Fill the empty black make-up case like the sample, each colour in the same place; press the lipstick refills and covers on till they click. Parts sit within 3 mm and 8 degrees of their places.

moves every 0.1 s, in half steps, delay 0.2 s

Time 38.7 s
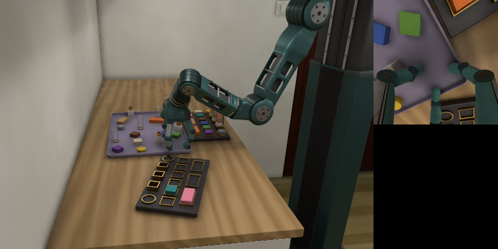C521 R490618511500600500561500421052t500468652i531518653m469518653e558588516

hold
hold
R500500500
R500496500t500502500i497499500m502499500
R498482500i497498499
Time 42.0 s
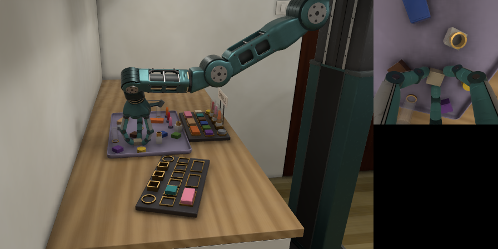C521 R457619518500600501498501400029t500479652i521512652m479512652e521556513

R500482500
R503468493500498500500
R513466466500488500500
R522470435500476500500
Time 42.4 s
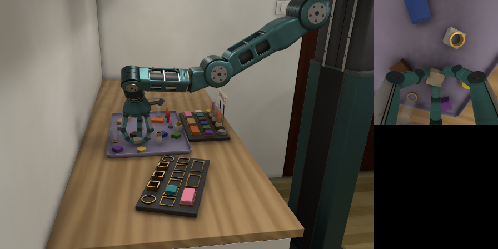C521 R457616518500600501499501400028t500480652i520512652m480512652e521556513

R532478406500464500500
R540486387500458500500
R541492382500456500500
R541494382500454500500
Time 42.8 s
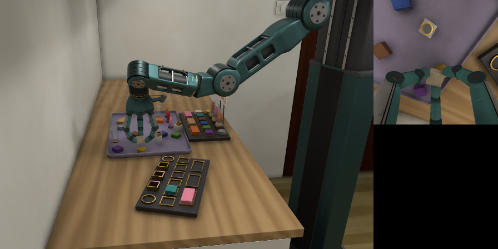C521 R462611503500600501519501402028t500480652i520512652m480512652e526561507

R541496382498454500500
R541496382498454500500
R540496383500454500500
R541494382500454500500
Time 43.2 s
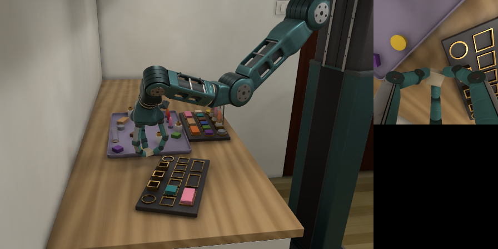C521 R471610477500600500550500413028t500480652i520512652m480512652e535566496

R541494382498456500500
R538494383498458500500
R538496385500458500500
R537496391500460500500
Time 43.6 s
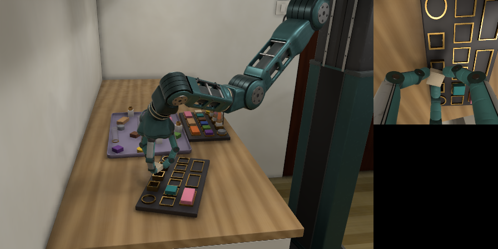C521 R480609452500600500576500435028t500480652i520512652m480512652e541564484

R531502410498468500500
R523510433498476500500t500509497i486494494m514493494
R513516464498486500500i486494494m514493494
R505514485i486494494m514493494
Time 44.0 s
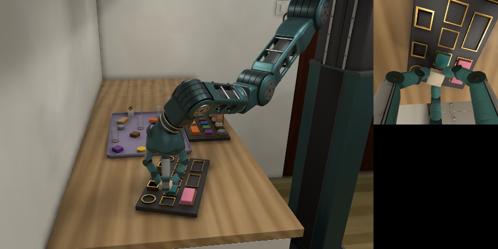C521 R487609431500600501590500457028t500480652i520512652m480512652e545558474

R500510498i486494494m514494494
R500504500i486494494m514494494
Ri486494494m514494494
Ri486494494m514494494
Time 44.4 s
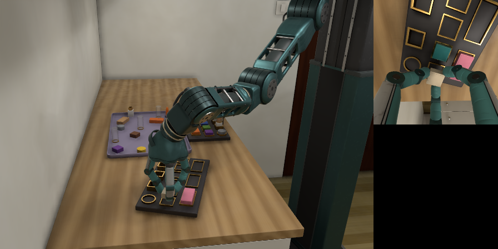C521 R488611427500600500592500461028t500480652i520512652m480512652e546556471

Ri486494494m514494494
R498508502500498500500i486494494m514494494
R498516502i486494494m514494494
R498520502i486494494m514494494
R500516502t500507497i489495495m511495495
R500508500t500502499i496498499m504498499
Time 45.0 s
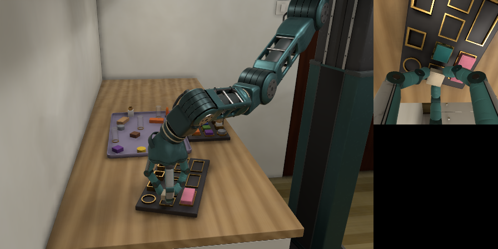C521 R488613428500600500592500462028t500480652i520512652m480512652e546556472

R500504500t500499500i501500500m499500500
Rt500499500i501501500m499501500
Rt500498500i502501500m499501500
Rt500498500i502501500m498501500
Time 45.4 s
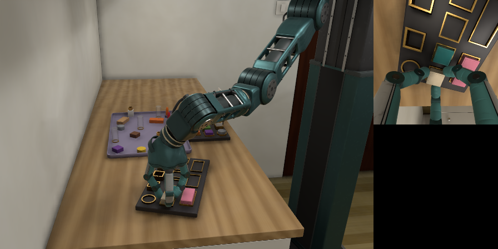C521 R488615428500600500592500462030t500479652i521512652m479512652e546556472

R500500500t500498500
Rt500497500
R500498500t500497500m501500500
R500484502
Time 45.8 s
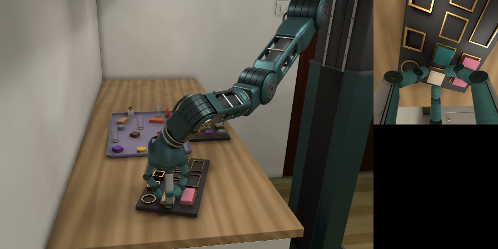C521 R488615428500600500592500462035t500476652i523513652m477513652e546556472

R499470508500502500500m501500500
R490468533500510500500
R478472563500522500500m499500500
R467480589500532500500
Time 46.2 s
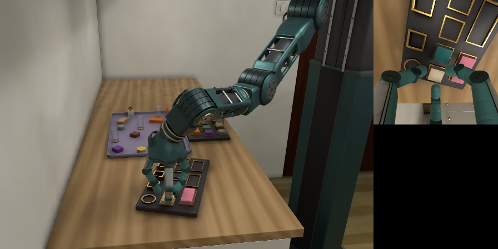C521 R487611429500600500592500461037t500474652i523514652m477513652e546557472

R461490607500538500500
R460496613500542500500
R460498613502542498500
R460500613502542498500
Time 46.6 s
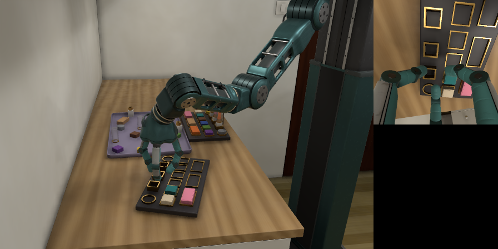C521 R480608449499600499580500439037t500473652i523514652m477513652e543562480

R460500615502544500500
R460500615500544500500
R460500613500544500500
R461500609502542500500
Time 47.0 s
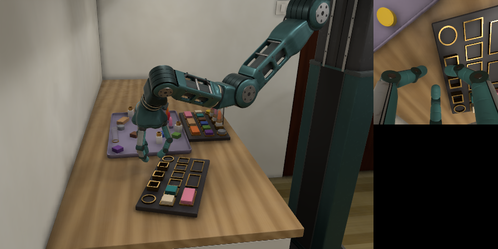C521 R471608476500600500553500415037t500473652i523514652m477513652e536565494

R464500603502540500500
R470504584500532500500
R478512563500524500500
R487516536502514500500
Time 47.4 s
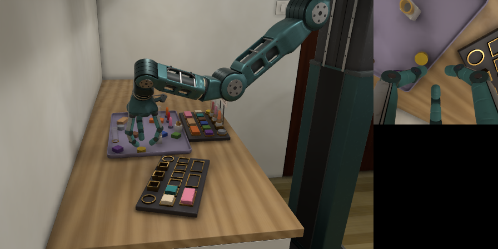C521 R463608497500600500527500404037t500473652i523514652m477513652e529563503

R495516513
R500510502
R500504500500500500500
hold
